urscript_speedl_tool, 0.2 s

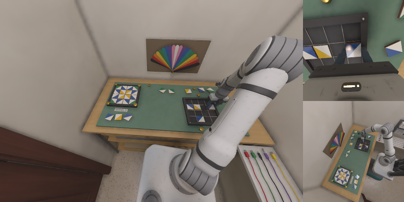R 458 627 448, 0 100 0, 100 0 -3, 47. Base. Camera 672, 0 78 62, 100 0 0

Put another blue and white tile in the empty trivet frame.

speedl(in_tool([-0.003, 0.000, 0.008, 0.00, 0.00, 0.00]), a=5)
rq_move(121)
set_base([0.000, 0.000, 0.00])
